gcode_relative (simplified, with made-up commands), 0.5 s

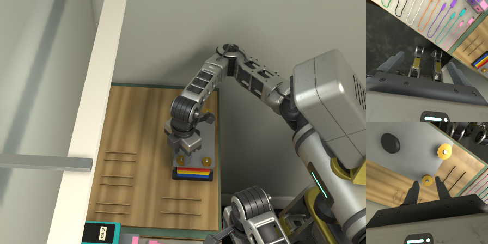R 346 -314 937, -1 0 -100, -36 93 0, 41. L 347 75 1076, 0 0 -100, 0 -100 0, 110. Base. Camera 655 486 2103, -23 -60 -76, -95 31 4

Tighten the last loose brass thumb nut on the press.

T1 G91 G1 X-0.6 Y0.3 Z-16.7
